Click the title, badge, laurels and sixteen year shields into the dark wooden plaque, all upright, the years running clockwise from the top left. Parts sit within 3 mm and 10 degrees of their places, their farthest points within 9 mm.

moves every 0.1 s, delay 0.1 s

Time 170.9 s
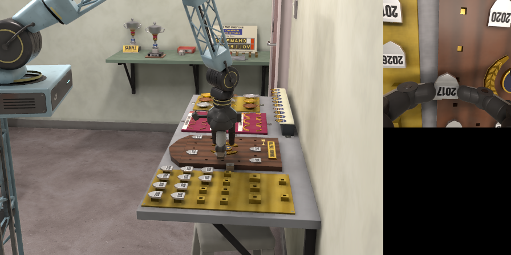C518 R527654652501599511512489599029t500472658i530602672m500524660r470602673e482485607

R502509507
R500507502
hold
R500501500
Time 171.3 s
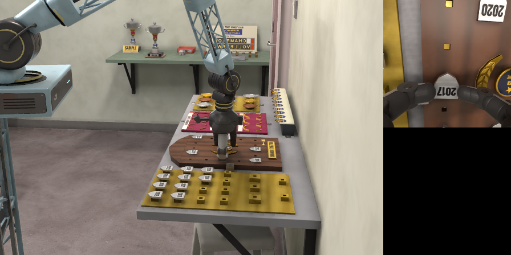C518 R528658657501599511512489599029t500472658i530602672m500524660r470602673e484489611

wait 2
R500500499
hold
R500502499
R500504499
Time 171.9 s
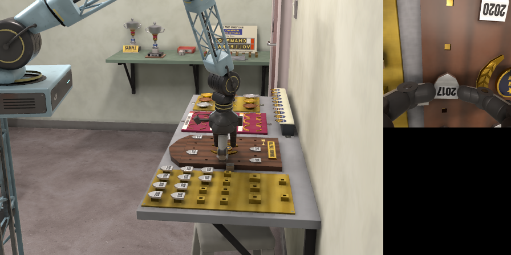C518 R528659657502599511512488599029t500472658i530602672m500524660r470602673e484489611

R500504500
R500503500
R500502500
hold
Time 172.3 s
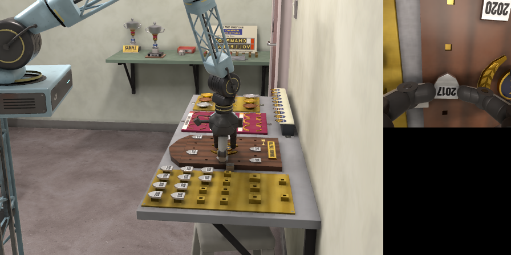C518 R528660657502599511512488599029t500472658i530602672m500524660r470602673e484490611

hold
hold
Rt500502499m500497499
Rt500499500m500499500
Rm500501500
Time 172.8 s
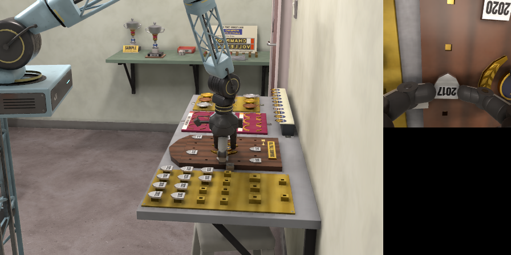C518 R528660657502599511512488599029t500472658i530602672m500525661r470602673e485491611

hold
Rt500498500m500502500
Rt500498500m500502500
Rm500502500
hold
R499500500498500500500
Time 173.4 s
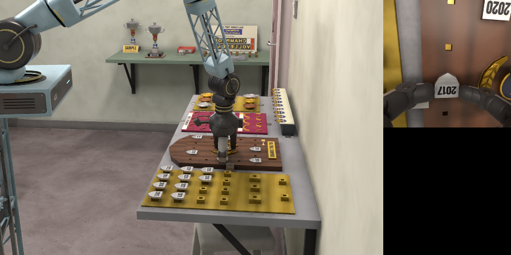C518 R528660656502599511512488599034t500470658i530602672m500527661r470602673e485491611

R499499501495500501500
R499498502495500501500t500505500i500522485m500495499r500523484
R500498502t500506500i500522485m500494499
R500498500
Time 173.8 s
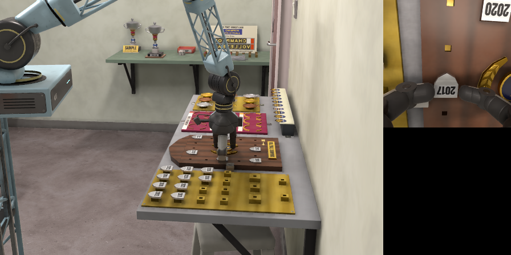C518 R528660657501600507512493599030t500472658i530612666m500525660r470613666e484490615

Rt500504500m500495500
Rm500495500
R500501500t500502500m500495500
R500502500t500503500
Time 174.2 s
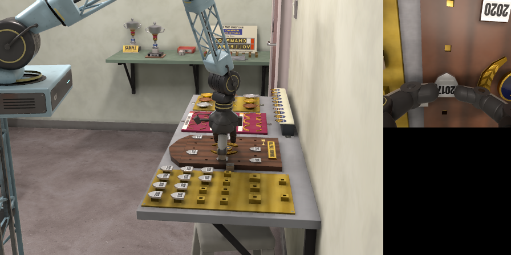C518 R528660657501600506512494599019t500476658i530624657m500518660r470625657e483490616

R500503500t500504500
R500505500t500500499
R500508500i500499501m500499500r500499501
R500511501t500499500i500498502r500498501
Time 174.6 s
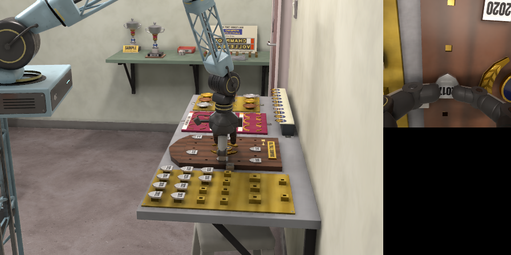C518 R528661657501600506512494599015t500478656i530624657m500517660r470625657e484491617

R500514501i500497503r500498502
R500517500t500500502i500498501r500498501
R500519500r500498502
R500520501
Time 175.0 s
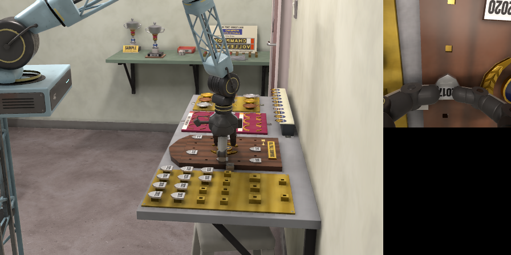C518 R528662657501600506512494599016t500478654i530621660m500517657r470622659e484491617

Ri500499501
hold
Rr500500499
hold
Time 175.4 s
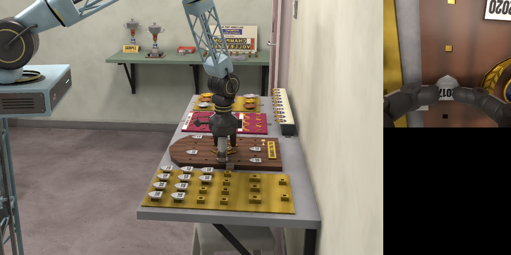C518 R528662657502600506512494599016t500478653i530621660m500517656r470621660e484492618

R500517501t500499504m500500503r500502499
R500515501t500496505i500502498m500505504r500503498
R500509501t500493504i500504497m500510504r500503498
R500501501t500491506i500505496m500512504r500502498
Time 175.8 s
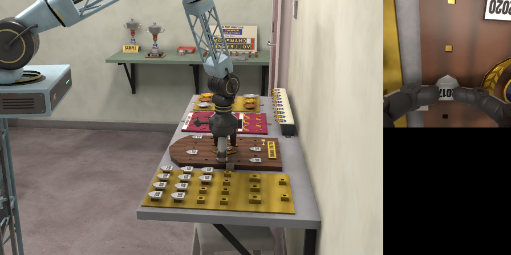C518 R528662657501600506512494599016t500478653i530621660m500517656r470623658e484492617

R498492496t500489506m500514504
R494485488t500490505m500513503
R490482476500500500500m500505501
R487486466t500499500m500500501
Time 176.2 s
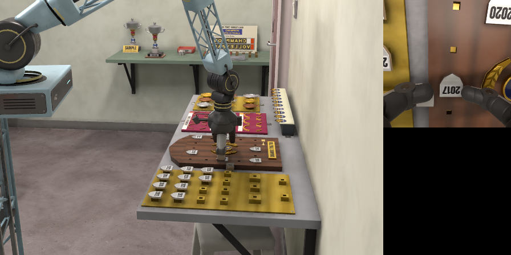C518 R526657654501600506512494599040t500468658i530625657m500531660r470624657e483488615

R484493457499500500500m500497500
R482497451
R481499451t500501500
R482502453
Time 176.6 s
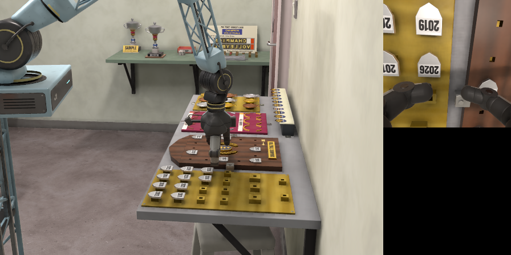C518 R519654633502600505512495599039t500468658i530625657m500530661r470624657e479480602

R484505458499500501500
R486507465
R489509473
R493512481
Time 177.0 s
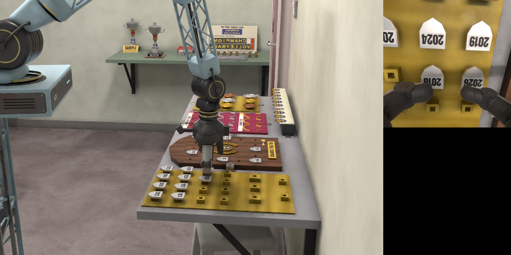C518 R513657617501600505512495599038t500468658i530625657m500529660r470624657e478479594

R496512490
R499510497
R499506500
R500503500
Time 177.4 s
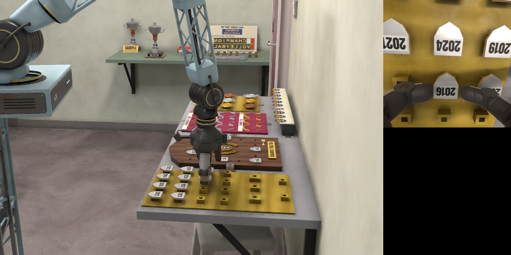C518 R512661615501600504512495599038t500468658i530625657m500529660r470624657e480482593

hold
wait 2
R500499499
R500499499499500500500t500502500m500498500
Rt500505500m500495500
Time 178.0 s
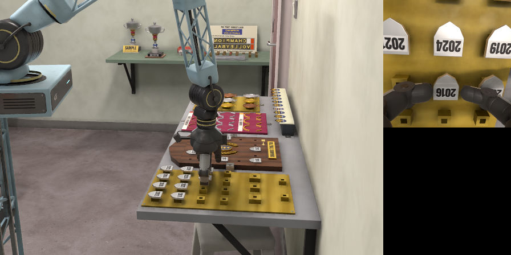C518 R512661614501600504512496599038t500468658i530625657m500529660r470624657e480482594

Rm500495500
Rt500504500m500495500
Rt500499499m500499499
Rt500500499i500498502m500496498r500498502
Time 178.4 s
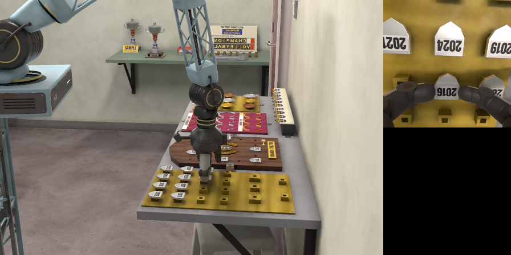C518 R512661614501600503512496599031t500471658i530625657m500526661r470624657e480482594

Rt500501498i500494505m500495497r500494505
Rt500503499i500491507m500495498r500493506
R500499500i500492507r500492506
Ri500492506r500492506
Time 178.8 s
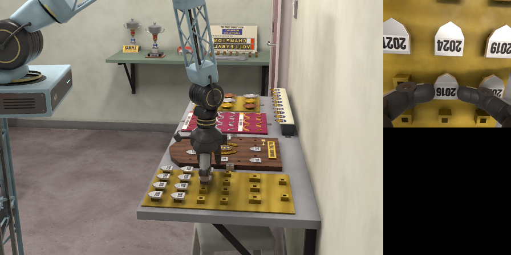C518 R512661614501600503512496599030t500471658i530617663m500524659r470618662e480482594

R500498500i500492506m500496499r500492506
R500496500t500503499i500494504r500492505
R500493501i500495503r500492505
R501488502i500496502r500492505
